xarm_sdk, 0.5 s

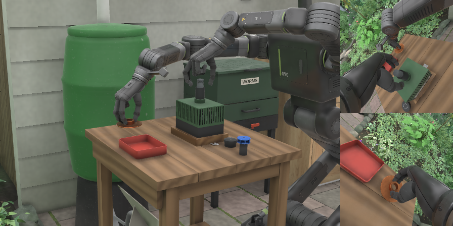R 751 -112 67, -1 0 -100, 99 12 -1, 27, tips 15 25 124, 23 67 125, 6 68 125, -10 42 56, -22 42 51. L 531 -2 199, 0 0 -100, -91 41 0, 54, tips 15 -13 124, 24 -81 125, 6 -81 125, -10 -40 66, -22 -39 59. Base. Camera 1424 1340 519, -48 -84 -26, -87 50 1
right.set_servo_cartesian([750.8, -111.5, 67.0, -179.6, 0.1, 96.8])
right.set_gripper_position(240)
right.move_thumb(15.4, 25.1, 123.8)
right.move_index(23.5, 66.8, 125.4)
right.move_middle(6.1, 67.6, 125.2)
right.move_ring(-10.1, 42.1, 56.1)
right.move_little(-21.8, 41.8, 51.0)
left.set_servo_cartesian([531.3, -2.1, 199.0, -179.9, 0.3, -114.5])
left.set_gripper_position(476)
left.move_thumb(14.7, -12.6, 124.0)
left.move_index(24.1, -81.3, 125.1)
left.move_middle(6.4, -81.4, 125.0)
left.move_ring(-9.7, -40.4, 65.9)
left.move_little(-21.5, -39.3, 59.4)
base.move(0.0, 0.0, 0.0)

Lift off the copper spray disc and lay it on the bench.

right.set_servo_cartesian([752.2, -112.0, 20.7, -179.8, 0.2, 95.7])
right.set_gripper_position(108)
right.move_thumb(16.5, 43.9, 118.2)
right.move_index(21.9, 56.2, 122.3)
right.move_middle(6.0, 58.8, 122.2)
right.move_ring(-10.3, 42.4, 55.8)
right.move_little(-21.2, 41.0, 51.2)
left.set_servo_cartesian([531.2, -1.8, 177.9, -179.8, 0.2, -114.4])
left.move_thumb(14.6, -12.7, 124.0)
left.move_index(24.1, -80.7, 125.2)
left.move_middle(6.4, -81.1, 125.0)
left.move_ring(-10.3, -40.5, 65.3)
left.move_little(-21.5, -39.3, 59.6)
base.move(-0.1, -0.2, 0.0)
